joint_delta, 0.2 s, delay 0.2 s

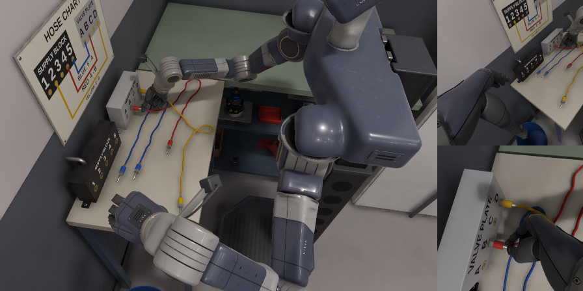R joints 35 42 -64 86 19 -86 143, 591 -176 48, 56 46 -69, -4 -82 -57, 0, tips 7 45 122, 16 55 127, 6 44 64, -10 42 57, -22 41 52. L joints 84 67 -37 100 99 -104 -8, 377 369 324, 3 -27 -96, -91 40 -14, 96, tips 15 12 123, 21 -106 124, 4 -106 125, -13 -107 122, -28 -104 102. Torso joints 631. Base. Camera 236 620 909, 4 -61 -79, -99 -13 5

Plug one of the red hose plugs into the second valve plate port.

R502515507495535490453508t510486502i500507499m500499507r500499507l501497506 L502500501502501499500500 B500500500
